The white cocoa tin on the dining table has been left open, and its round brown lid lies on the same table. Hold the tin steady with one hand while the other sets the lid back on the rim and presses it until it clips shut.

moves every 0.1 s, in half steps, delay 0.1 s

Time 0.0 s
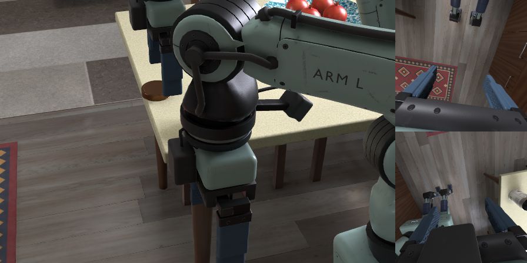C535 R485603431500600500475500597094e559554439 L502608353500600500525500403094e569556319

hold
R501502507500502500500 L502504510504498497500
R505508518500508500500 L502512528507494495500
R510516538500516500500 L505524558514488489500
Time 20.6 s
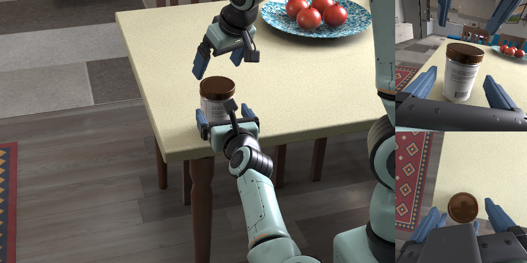C535 R508643513476591535582500557094e566554445 L511666501480510597598500520094e537660372

R500456500 L512490453500500500500e477500448
Le487494476
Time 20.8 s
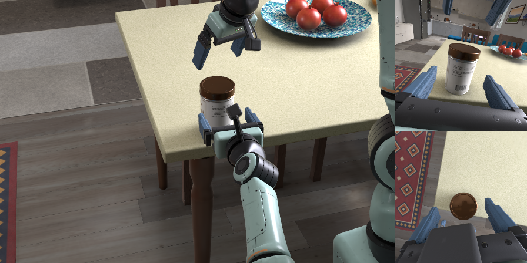C535 R508636513476591535582500557094e570553444 L513664493480510597598500520094e533661362

hold
L500500500
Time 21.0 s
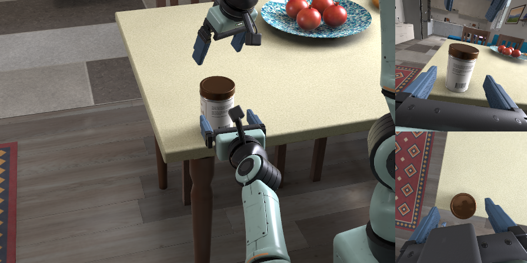C535 R508635513476591535582500557094e570553444 L513664493480510597598500521094e532661361

hold
hold
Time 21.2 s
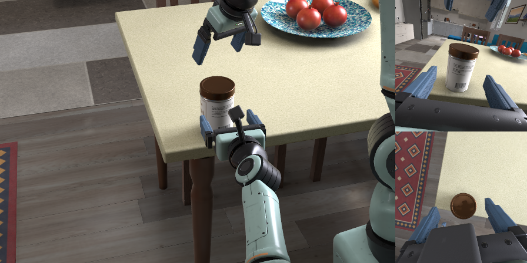C535 R508635513476591535582500557094e570553444 L513664493480510597598500520094e532661361

L500500500
hold
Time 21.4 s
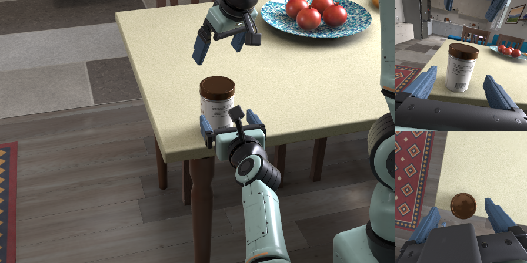C535 R508636513476591535582500557094e570553444 L513664493480510597598500520094e532661361

hold
hold
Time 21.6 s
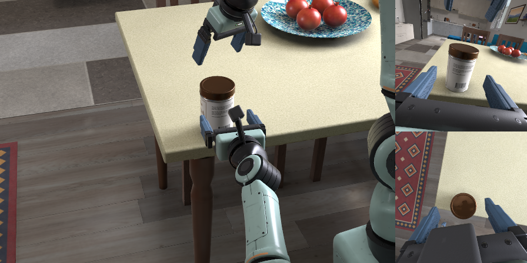C535 R508636513476591535582500557094e570553444 L513664493480510597598500520094e532661361

hold
hold
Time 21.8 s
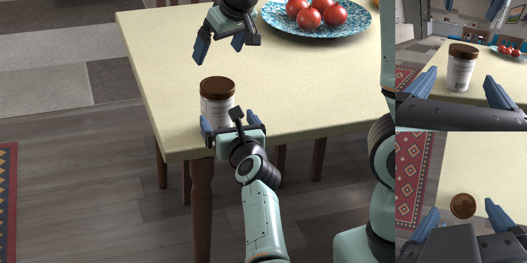C535 R508636513476591535582500557094e570553444 L513664493480510597598500520094e532661361

done
